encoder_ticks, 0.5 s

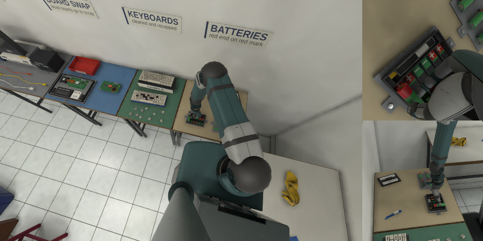R joints -28 80 89 21 112, 431 229 44, -18 53 -82, 0 -84 -54, 4, tips 16 33 124, 16 59 125, 7 45 63. Torso joints 933. Camera -5 188 1040, 36 9 -93, 25 -97 0
1726,2956,3059,2285,3322,4,16,33,124,16,59,125,7,45,63,933

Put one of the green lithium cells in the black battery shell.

1725,2981,3017,2329,3333,0,17,46,120,18,47,121,7,45,63,933
